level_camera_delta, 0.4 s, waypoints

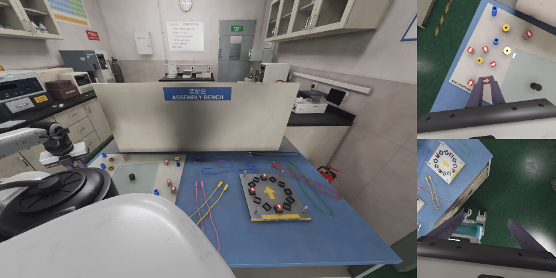R 310 50 -65, 0 100 0, 59 0 -81, 128. L -571 477 453, -12 98 17, 82 1 57, 19. Base. Head 54 32. Camera 575, 0 53 85, 100 0 0

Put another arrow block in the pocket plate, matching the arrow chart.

R500500500500500500500 L644501538500539499481 B500500500
